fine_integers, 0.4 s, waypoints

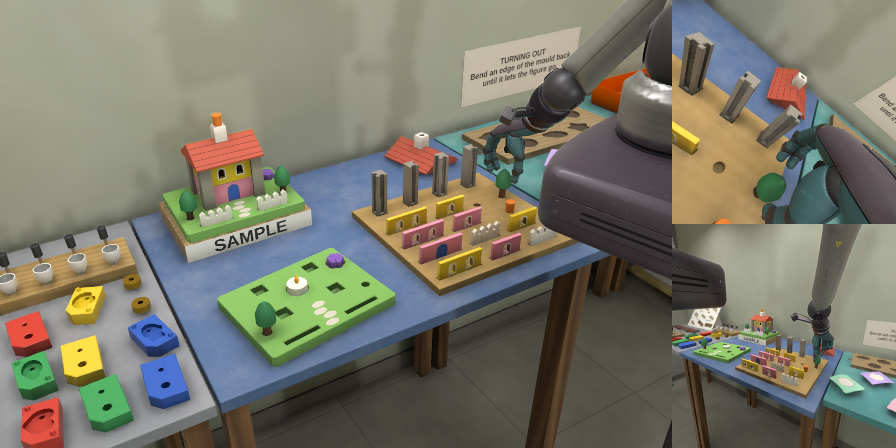R 474 -291 61, 0 1 -100, 97 -25 0, 49, tips 15 14 125, 24 79 125, 6 79 126, -9 40 66, -21 40 59. Base. Camera -181 748 671, 64 -56 -52, -67 -74 -4
47364,-29056,6080,-24781,-19208,-61,4920,1528,1447,12456,2396,7875,12545,596,7858,12552,-945,4003,6577,-2087,3952,5932,0,0,0

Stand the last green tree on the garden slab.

47372,-29133,4125,-24823,-19214,-54,4928,1534,1456,12458,2393,7885,12544,590,7916,12547,-950,4019,6581,-2146,3959,5880,-4,-7,0
